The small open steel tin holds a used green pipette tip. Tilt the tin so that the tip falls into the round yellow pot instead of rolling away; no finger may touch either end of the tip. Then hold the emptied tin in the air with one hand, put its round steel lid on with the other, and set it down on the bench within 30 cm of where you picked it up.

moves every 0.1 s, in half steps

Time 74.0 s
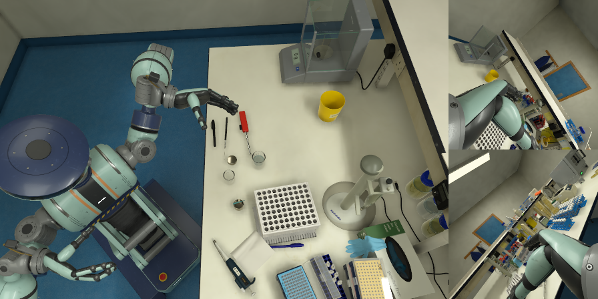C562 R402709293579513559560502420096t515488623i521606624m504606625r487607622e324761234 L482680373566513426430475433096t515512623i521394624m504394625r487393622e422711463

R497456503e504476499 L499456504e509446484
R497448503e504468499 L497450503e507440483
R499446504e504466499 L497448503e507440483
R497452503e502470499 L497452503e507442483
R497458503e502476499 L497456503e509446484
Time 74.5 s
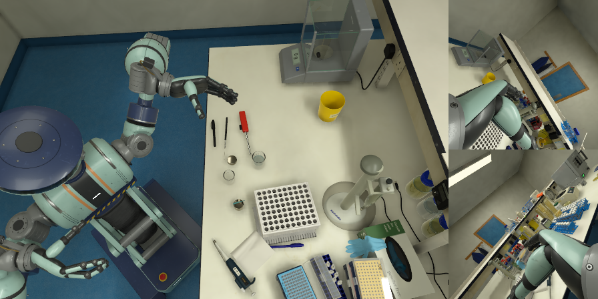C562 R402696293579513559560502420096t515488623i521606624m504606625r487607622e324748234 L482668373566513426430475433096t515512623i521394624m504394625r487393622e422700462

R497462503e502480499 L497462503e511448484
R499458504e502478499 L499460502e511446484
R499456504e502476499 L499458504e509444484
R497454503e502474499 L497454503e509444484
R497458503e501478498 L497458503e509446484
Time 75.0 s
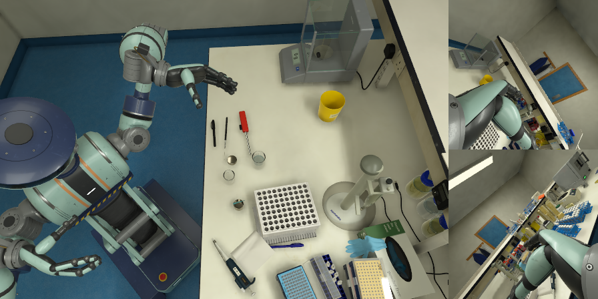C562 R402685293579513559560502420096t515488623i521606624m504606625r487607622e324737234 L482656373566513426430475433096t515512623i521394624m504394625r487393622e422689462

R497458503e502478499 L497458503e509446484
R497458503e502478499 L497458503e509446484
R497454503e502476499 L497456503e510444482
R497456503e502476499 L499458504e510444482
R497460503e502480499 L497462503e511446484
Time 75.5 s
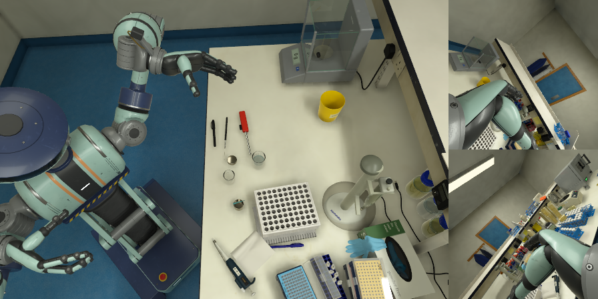C562 R402674292579513559560502420096t515488623i521606624m504606625r487607622e324726234 L483645373566513426430475433096t515512623i521394624m504394625r487393622e422678462

R497458503e502478499 L497458503e511444484
R497456503e502476499 L497456503e510442482
R497454503e502474499 L499456502e510442482
R497460503e501480498 L498462501e511446484
R499472504e498490499 L497472503e514452488
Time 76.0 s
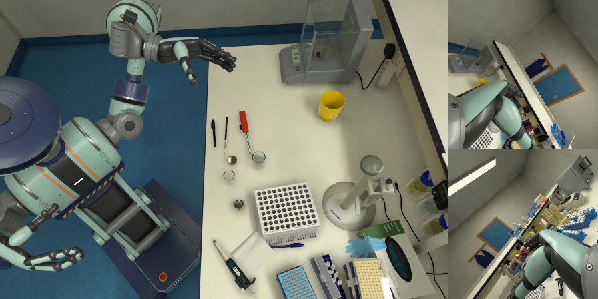C562 R402663292579513559560502420096t515488623i521606624m504606625r487607622e324715234 L482635373566513426430476433096t515512623i521394624m504394625r487393622e422667462

R499484504 L497482503e512464487
L499494504
R497498503
hold
hold
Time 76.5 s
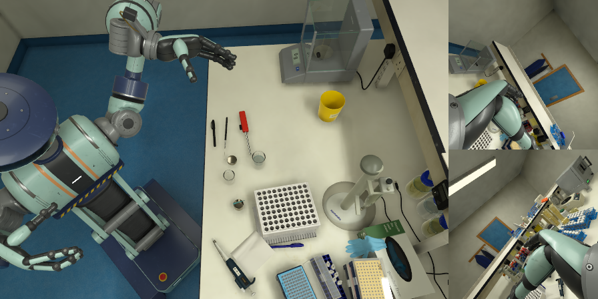C562 R402663292579513559560502420096t515488623i521606624m504606625r487607622e324713234 L483634373566513426430475433096t515512623i521394624m504394625r487393622e422664463

hold
hold
Li498500500m500512501r500507501
Li496500500m500543488r500533498
Li495500500m502558464r502561474
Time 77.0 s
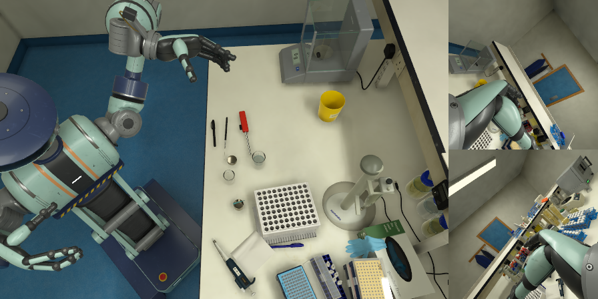C562 R402663292579513559560502420096t515488623i521606624m504606625r487607622e324713234 L483634373566513426430475433088t515512623i518395624m504424621r487415622e422664463

Lm502544455r502555453
Li498500500m502520465r505530450
Lr502508473
Lm500502493
Lm500501495r500500495
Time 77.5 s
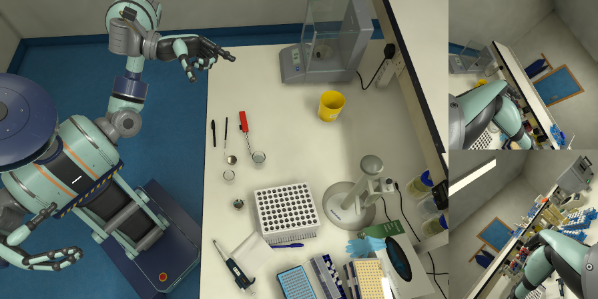C562 R402663292579513559560502420096t515488623i521606624m504606625r487607622e324713234 L483634373566513426430475433072t515512623i516395624m506456577r490461571e422664463

L498502506498500501500t500497501i500503501m500500497
L505510512497500503500t500494502i500506502
L515522521493498508500t500491501i500509501
L528538533487496515500t500489501i500511501
L538554547481494521500t500489500i500511500
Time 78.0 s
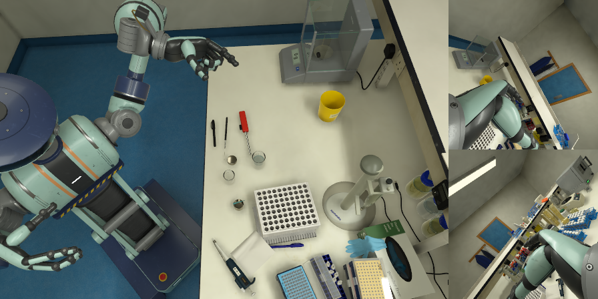C562 R402662292579513559560502420096t515488623i521606624m504606625r487607622e324713234 L487640378567513426434465434054t515501625i516407626m506456574r490460566e426669465

L550572557477492527500t499490500i499510500
L555584560474492530500t499490500i499510500
L556594558473492534500t500494500i500503500
L550594550478492533500t501493500i501507500m500500499r500500499
L539588539483494530500t500502500i500500499m501500500r499500500
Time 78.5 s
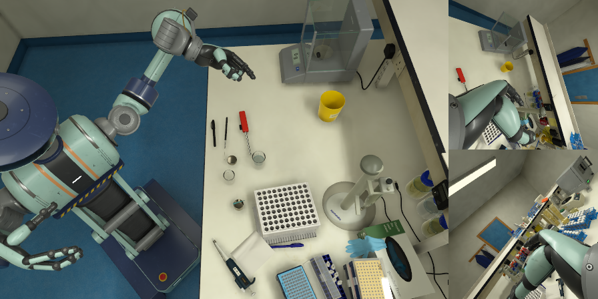C562 R402662293579513559560502420096t515488623i521606624m504606625r487607622e324713234 L502664391567515427452435442037t515489625i515418626m506456574r490460566e441693470

L529578528484494525500t500500499i500503500e531552495
L527578523484496525500t500498500e503530505
L526590518485496529500t501487499i501514499m500500499r500500499
L524602511486496533500t500499500i500501500m499500500r501500500
L523612499487498538500t500497500i500502500
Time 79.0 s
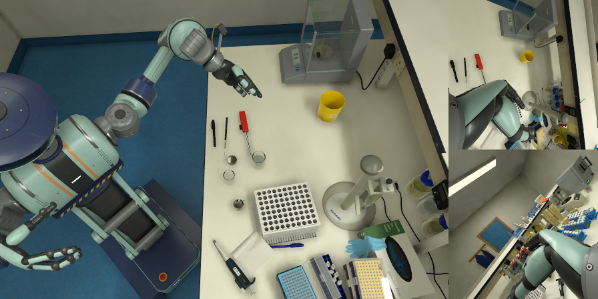C562 R401662293579513559560501420096t515488623i521606624m504606625r487607622e324713234 L509688394564522427473416452029t515484624i516424625m506456574r490460566e437703475

L523618486488500540500t499504500i499493500
L514620473490500541500
L505616464492500539500t500502500
L493610452495502538500
L485604444497504537500
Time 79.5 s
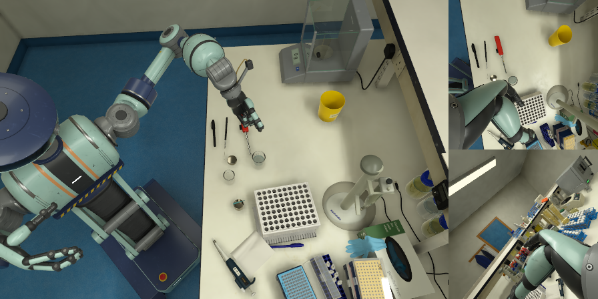C562 R402662292579513559560502420096t515488623i521606624m504606625r487607622e324713234 L512719384553537424506409459034t515487624i515420625m506456574r490460566e438703474

L478600435502504536500
L472592427506504535500
L464582418509506534500
L454574415512506531500
L445564411519506528500
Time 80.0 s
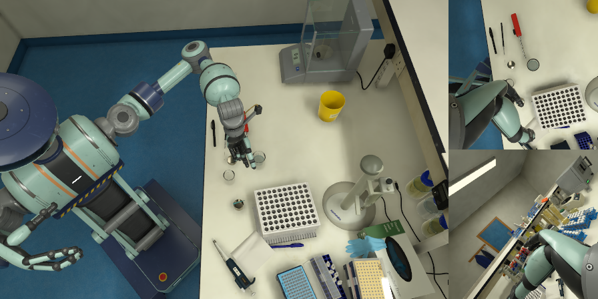C562 R402662292579513559560502420096t515488623i521606624m504606625r487607622e324713234 L502743362535557426531418452034t515487624i515419625m506456574r490460566e457711461

L439554411522506525500
L429548408526506524500e596580347
L425542409532506520500e581564339
L421536414538506513500e566542328
L419534422544504507500e550518331
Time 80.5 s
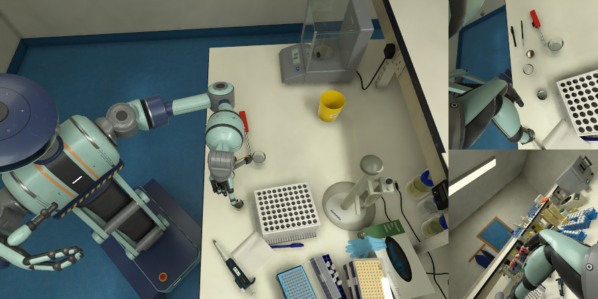C562 R402662292579513559560502420096t515488623i521606624m504606625r487607622e324713234 L483757339519581445541443429034t515487624i515419625m506456574r490460566e478727428

L425530438548502500500e534490337
L434532455553502491500e520478349
L450530473551500484500e508452367
L464528487549496477500
L480532504548494471500e488438392
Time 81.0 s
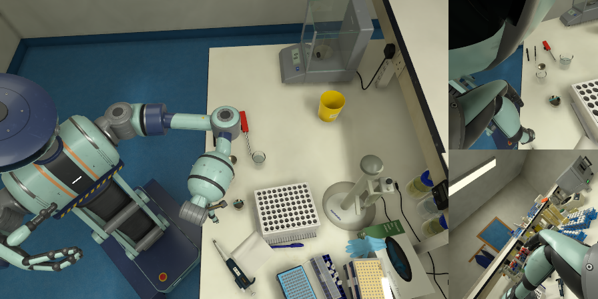C562 R402663292579513559560502420096t515488623i521606624m504606625r487607622e324713234 L470766332532594488537476410034t515487624i515419625m506456574r490460566e482717394

L494532515546494466500e483438403
L510532524541492462500e478452412
L521534529539492459500e475470415
L528540531535492460500e474488419
L533540531530494461500e476504428
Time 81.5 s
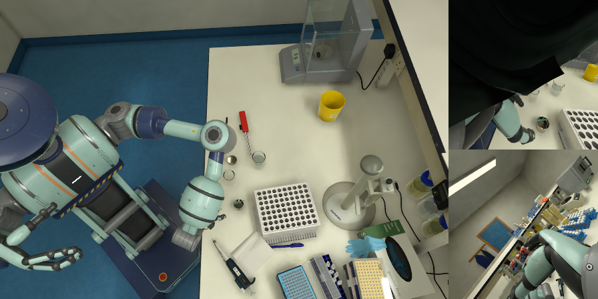C562 R402662292579513559560502420096t515488623i521606624m504606625r487607622e324713234 L476775339562575523539496408034t515487624i515419625m506456574r490460566e478705373

L535544529524494468500e476508434
L534546527518496474500e481522446
L525542520509498484500e489528467
L518540516504498493500
L511530512
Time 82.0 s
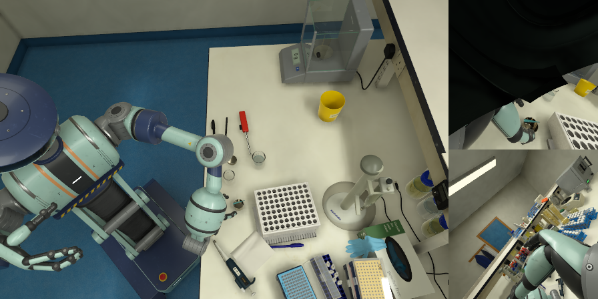C562 R402663292579513559560502420096t515488623i521606624m504606625r487607622e324713234 L484786344573560534542500409034t515487624i515419625m506456574r490460566e474708364

L506516508
L501506504
hold
hold
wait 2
L496498505
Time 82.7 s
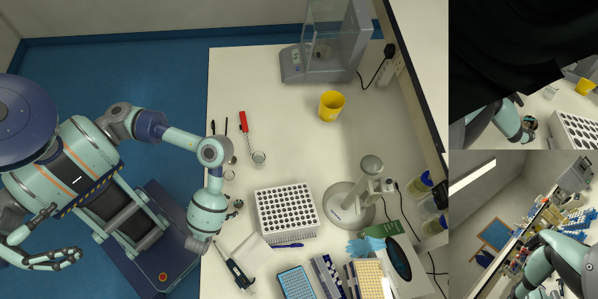C562 R402662292579513559560502420096t515488623i521606624m504606625r487607622e324713234 L485787345573560534542500409034t515487624i515419625m506456574r490460566e475710365

hold
hold
hold
L501506504
L506512508
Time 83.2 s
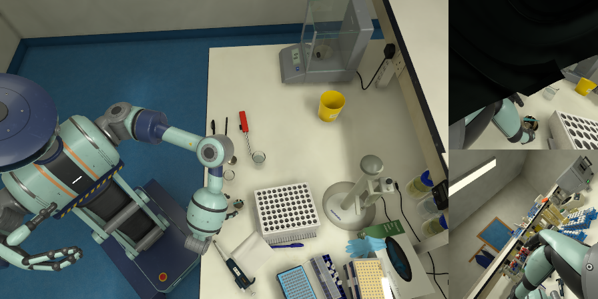C562 R402662292579513559560502420096t515488623i521606624m504606625r487607622e324713234 L485788345573560533542500409034t515487624i515419625m506456574r490460566e475710365

L511520514
L512526514
L514526515
L513520512
L512514510
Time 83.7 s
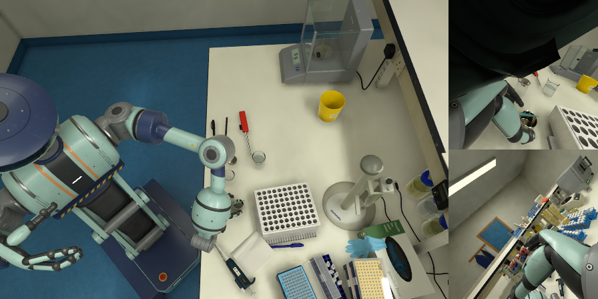C562 R402662292579513559560502420096t515488623i521606624m504606625r487607622e324713234 L489794348572560534542500409034t515487624i515419625m506456574r490460566e476714366

L508508509
hold
L499500504
hold
hold
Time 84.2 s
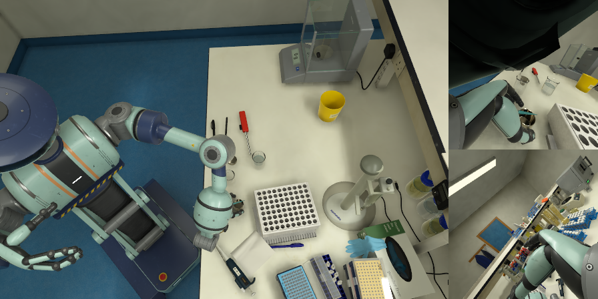C562 R402662292579513559560502420096t515488623i521606624m504606625r487607622e324713234 L490795349573560534542500409034t515487624i515419625m506456574r490460566e476714367

hold
L498502501
L498506501
L497508503
L497508503
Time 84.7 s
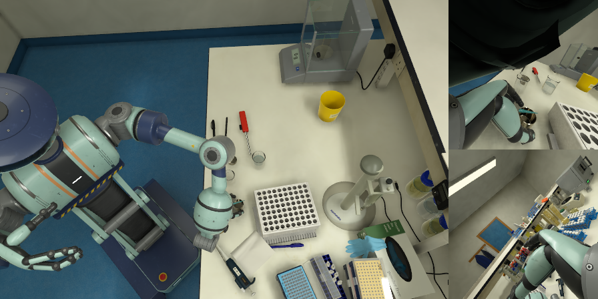C562 R402662292579513559560502420096t515488623i521606624m504606625r487607622e324713234 L490797349572560534542500409034t515487624i515419625m506456574r490460566e476715366

L498506501
L498506501
L499508502
L499508504
R497500503 L497496503
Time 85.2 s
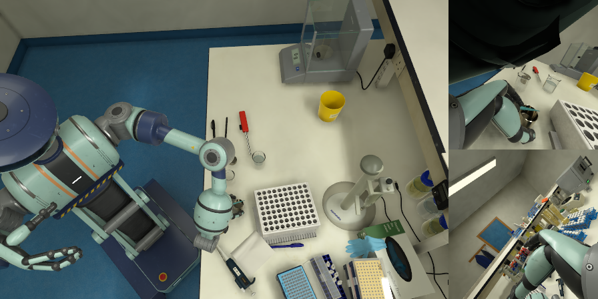C562 R402662292579513559560501420096t515488623i521606624m504606625r487607622e324713234 L490799349573560534542500409034t516487624i515420625m506456574r490460566e476717366

R499500502
L499498502
hold
hold
hold
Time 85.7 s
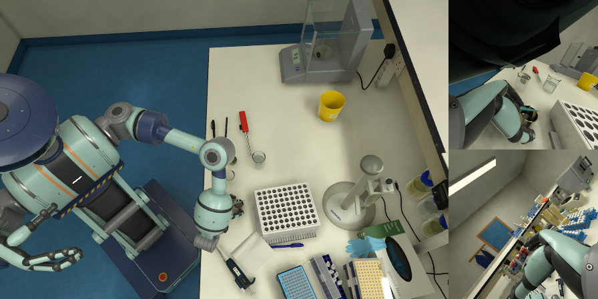C562 R402663292579513559560502420096t515488623i521606624m504606625r487607622e324713234 L490798349572560534542500409034t515487624i515420625m506456574r490460566e476716366

L501496502t499498500i500502500
L504496501t500494500i500505500
hold
Lt500495500i500505500
L497496503t500496500i500505500
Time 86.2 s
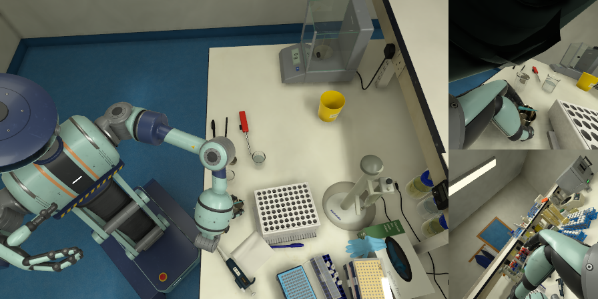C562 R402663292579513559560502420096t515488623i521606624m504606625r487607622e324713234 L491798349573560534542500409026t515481624i515424625m506457574r490460566e476716366

Lt500496500
Lt500496500i500504500
Lt500496500i500504500
Lt500499500i500501500
Lt500490498i501510498m500500499r500500499
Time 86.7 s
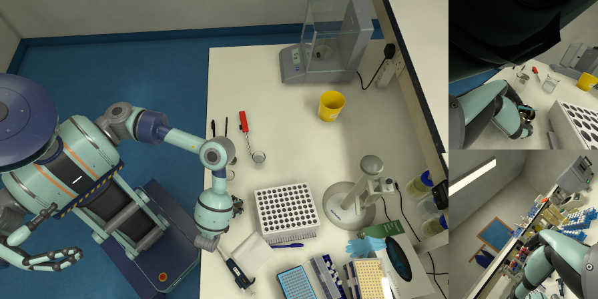C562 R402663292579513559560502420096t515488623i521606624m504606625r487607622e324713234 L491798349573560534542500409021t515478625i515427626m506457574r490460566e476716366

Lt501480495i502520495m500500497r500500497
Lt502473492i503526492
Lm500500497r500500497
Lt503473491i504527491m500500497r500500497
Lm500500497
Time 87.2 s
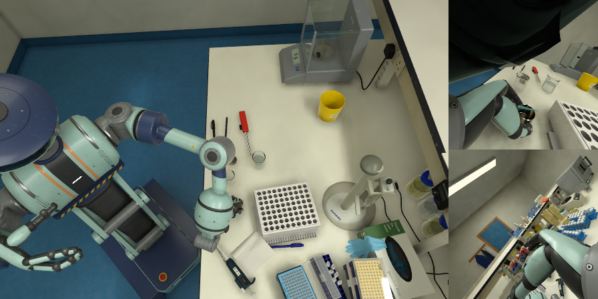C562 R402663292579513559560502420096t515488623i521606624m504606625r487607622e324713234 L491798349573560534542500409018t515476624i514429625m506457570r490460562e476716366

L498496501500502500500m500500497r500500497
L498490501500504500500m500500497r500500497
L499482504500506500500
L498472506500508500500m500500497r500499498
L500462508500512500500
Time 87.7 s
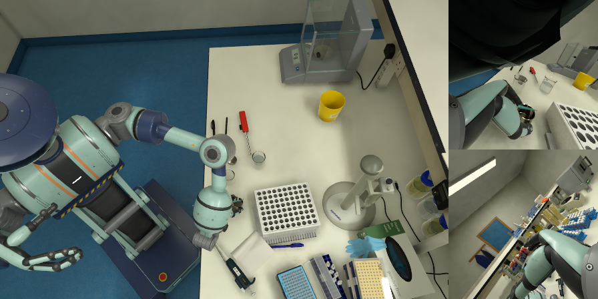C562 R402663292579513559560502420096t515488623i521606624m504606625r487607622e324713234 L491795349574560530538500408018t515476624i514429625m506457566r490459558e476713368

L505450510500518500500
L512440514500522500500t502474492m500499498r499499499
L517434520500524500500
L526432526501526498500
L534436533501528498500m500499500r500499499
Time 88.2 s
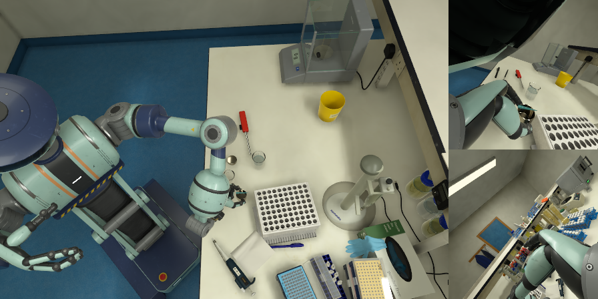C562 R402663292579513559560502420096t515488623i521606624m504606625r487607622e324714234 L496779352579560514518500402018t515476624i514429625m506456563r489458556e478700378

L544442542500528500500
L550450548500526500500
L559462555500524500500
L564470559502522501500e504504597
L567478564502520499500e504532607
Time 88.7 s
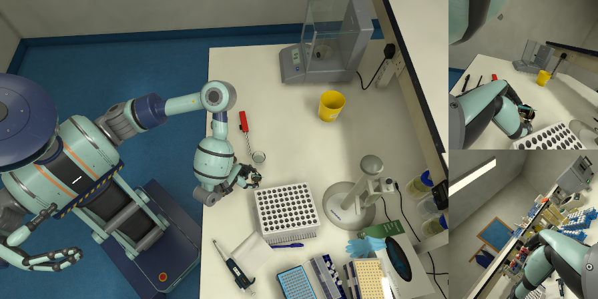C562 R402663292579513559560502420096t515488623i521606624m504606625r487607622e323714234 L511767364579561495494500400019t515476624i514429625m506455563r490457556e479692405

L569484569501518498500e497546616
L569488571500518500500e487552613
L569488571500518500500e479556606
L566490572501516498500e472566594
L566492574499514498500e467570584
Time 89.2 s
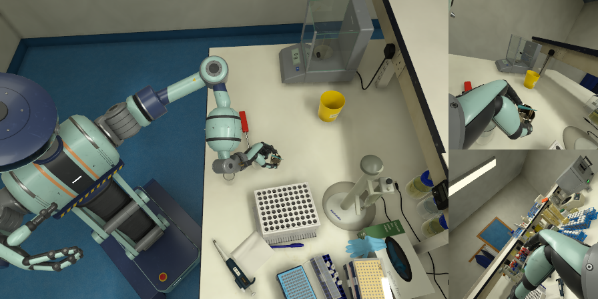C562 R402663292579513559560501420096t515488623i521606624m504606625r487607622e323713234 L529764381578561482478500402019t515476624i514429625m506455563r490457556e472707440

L565496578499512498500e464564571
L564494580501510498500e465544554
L561498581500510500500e469532541
L560494580500510500500e477516529
L559496582500510500500
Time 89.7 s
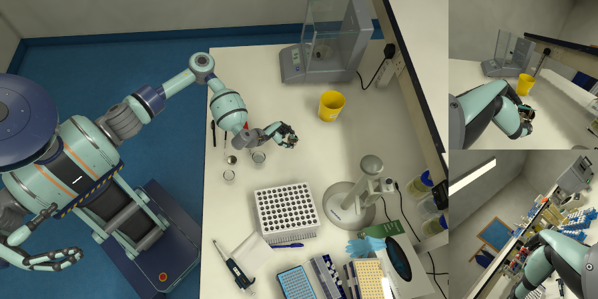C562 R402663292579513559560502420096t515488623i521606624m504606625r487607622e324713234 L546764401576561475468500405019t515476624i514429625m506455563r490457556e458723460

L558498580498510499500
L560498580498508499500
L558498578501508498500e506478500
L558498578501510498500
L560500580500510500500
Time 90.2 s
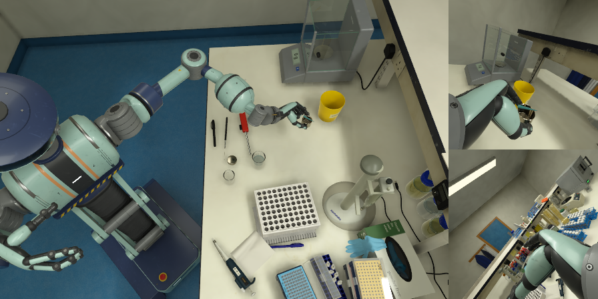C562 R402663292579513559560502420096t515488623i521606624m504606625r487607622e323714234 L562764422573560469460501408019t515476624i514429625m506455563r490457556e451724466

L561496583498508499500
L558496580498508499500
L558496578500508500500
L555498575500508500500
L550498565498508499500
